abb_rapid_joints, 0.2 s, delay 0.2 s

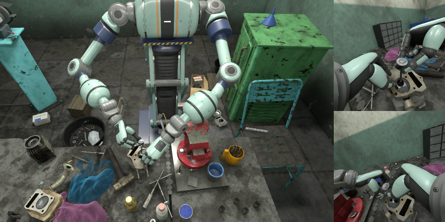R joints 28 46 -45 103 40 -26 71, 596 -142 158, 21 75 -62, 98 -16 14, 0, tips 15 36 124, 17 51 126, 6 43 68, -10 38 60. L joints 67 10 -92 64 64 -20 39, 635 -127 105, -3 -46 -89, -85 48 -22, 8, tips 16 -31 125, 15 -63 125, 7 -44 74, -10 -40 66. Torso joints 444. Camera 1064 -51 915, -65 3 -76, 5 100 0
T_ROB_R: MoveAbsJ [28.1,46.1,-44.5,102.6,39.5,-25.9,70.8], vmax, fine, tool0;
T_ROB_R: g_MoveTo 0.0;
T_ROB_R: Set_thumb [14.9,36.2,124.2];
T_ROB_R: Set_index [17.1,51.4,125.7];
T_ROB_R: Set_middle [6.1,43.4,68.1];
T_ROB_R: Set_ring [-10.0,38.1,59.6];
T_ROB_L: MoveAbsJ [66.9,10.2,-92.0,63.8,63.9,-19.6,38.6], vmax, fine, tool0;
T_ROB_L: g_MoveTo 7.5;
T_ROB_L: Set_thumb [16.2,-30.5,124.8];
T_ROB_L: Set_index [15.4,-62.6,125.4];
T_ROB_L: Set_middle [6.5,-43.5,74.1];
T_ROB_L: Set_ring [-10.1,-40.4,65.9];
Set_torso [443.6];

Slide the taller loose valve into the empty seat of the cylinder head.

T_ROB_R: Set_thumb [15.9,42.3,122.4];
T_ROB_R: Set_index [17.9,47.1,124.2];
T_ROB_R: Set_middle [6.1,43.4,68.8];
T_ROB_R: Set_ring [-10.1,38.2,60.0];
T_ROB_L: MoveAbsJ [66.8,10.0,-92.2,63.3,64.1,-19.4,38.2], vmax, fine, tool0;
T_ROB_L: g_MoveTo 8.1;
T_ROB_L: Set_thumb [14.7,-30.5,123.7];
T_ROB_L: Set_index [14.7,-63.6,126.2];
T_ROB_L: Set_middle [6.5,-43.5,73.3];
T_ROB_L: Set_ring [-10.1,-39.9,65.6];
